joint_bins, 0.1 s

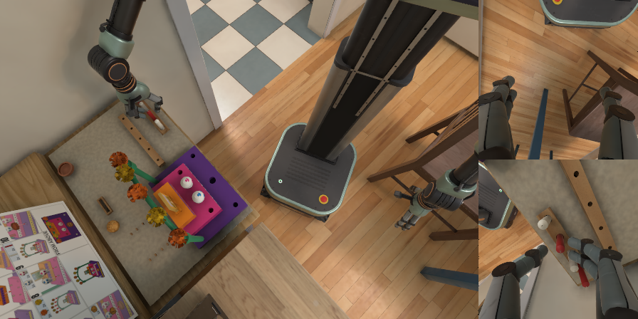R joints -25 52 71 62 -55 35, 245 -594 862, 0 1 -100, 60 -80 -1, 31, tips 0 -25 145, 12 23 146, -12 23 146. L joints -7 6 28 -2 -24 2, 144 333 625, -3 12 -99, -100 1 4, 126, tips 0 75 145, 12 -74 147, -12 -74 147. Torso joints 930. Base. Camera 471 -112 1592, -25 -18 -95, -41 91 -7

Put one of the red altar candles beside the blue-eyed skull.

130 126 126 126 129 127 45 128 124 130 128 132 129 128 131 129 128 128 128 128 128 128 255 128 128 128 128 128 128 128 128 128 128 128 128 128
